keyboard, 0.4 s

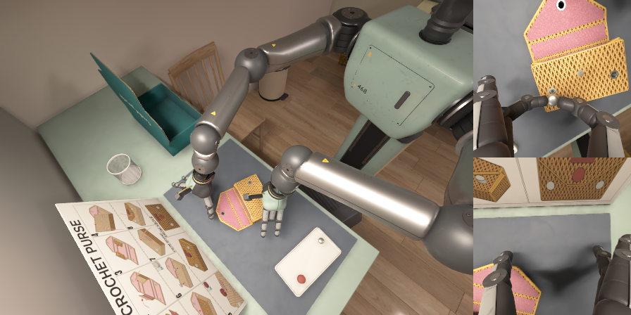R -189 744 263, -29 94 -18, -72 -9 69, 126, tips 0 -75 145, 23 102 130, 0 74 147, -23 102 130. L 55 736 234, -18 98 -2, -8 0 100, 13, tips 0 17 129, 23 -91 138, 0 -13 131, -23 -91 138. Base. Camera 801, -5 86 51, 100 6 0

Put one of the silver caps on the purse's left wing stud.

L> a2 f1 s1 x13
